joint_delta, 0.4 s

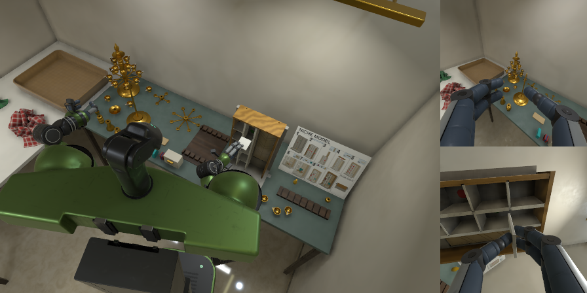R joints -20 -9 113 -46 -71 58, 568 -243 1146, 81 -57 10, -8 6 99, 0, tips 0 -9 144, 12 7 146, -12 7 146. L joints 49 11 141 70 -97 76, 501 436 1374, 91 25 -35, 26 -96 0, 34, tips 0 26 145, 12 -25 147, -12 -25 146. Torso joints 786. Base. Camera -217 -183 2276, 56 2 -83, 14 -99 6

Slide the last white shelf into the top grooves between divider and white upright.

R512516490506503487500t500520490i500483491m500484492 L500500500501500500499t500500500i500500500m500500500 B500500500
